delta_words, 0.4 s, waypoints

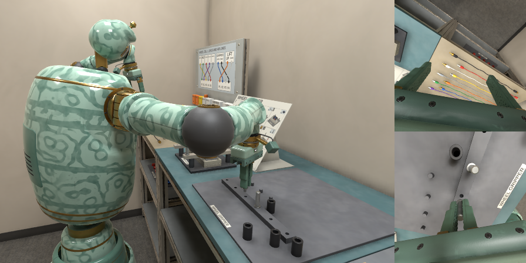R 146 324 684, 0 100 0, -64 0 -77, 11. L -305 114 1269, 16 98 13, -65 0 76, 110. Base. Camera 388, 0 24 97, 100 0 0

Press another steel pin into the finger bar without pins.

R left 15 up 37 away 160 tipaway 0 close 11 L right 0 B500500500
